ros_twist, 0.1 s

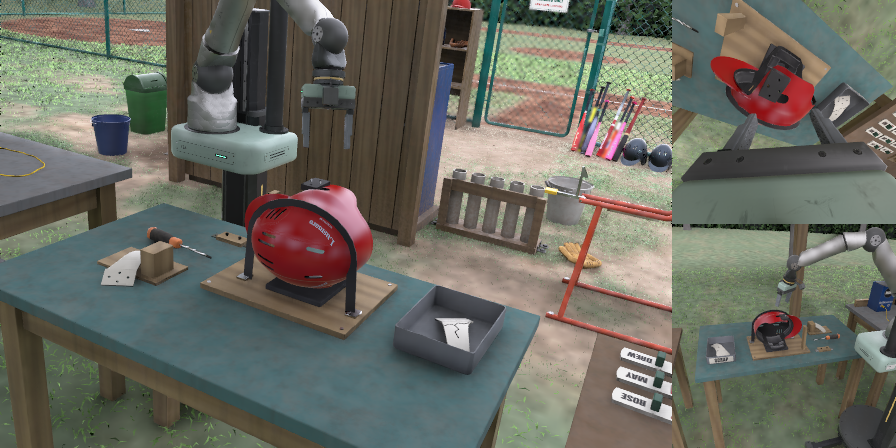R 344 560 325, 22 17 -96, -60 80 1, 78. Base. Camera 1495 1186 656, -83 -42 -37, -48 87 8

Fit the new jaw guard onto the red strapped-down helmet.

twist: {linear: {x: 0.171, y: -0.190, z: -0.091}, angular: {x: -0.13, y: 0.19, z: -0.04}}
gripper: {position: 0.078}
cmd_vel: {linear: {x: 0.000, y: 0.000}, angular: {z: 0.00}}
